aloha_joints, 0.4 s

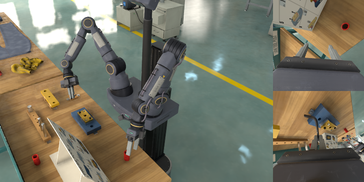R joints 79 28 51 118 9 41 -81, 378 -272 132, 28 64 -71, -69 65 32, 5. L joints -25 5 -45 125 -43 24 125, 398 362 181, 38 18 -91, -84 -33 -42, 70. Torso joints 577. Base. Camera 911 948 1087, -55 -60 -58, -75 66 2
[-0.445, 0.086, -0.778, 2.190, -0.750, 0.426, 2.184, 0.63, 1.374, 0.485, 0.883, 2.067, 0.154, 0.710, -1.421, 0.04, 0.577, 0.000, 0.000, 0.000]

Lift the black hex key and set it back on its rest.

[-0.445, 0.086, -0.778, 2.190, -0.750, 0.426, 2.184, 0.63, 1.572, 0.465, 0.952, 2.127, 0.055, 0.636, -1.758, 0.00, 0.577, 0.000, 0.000, 0.000]
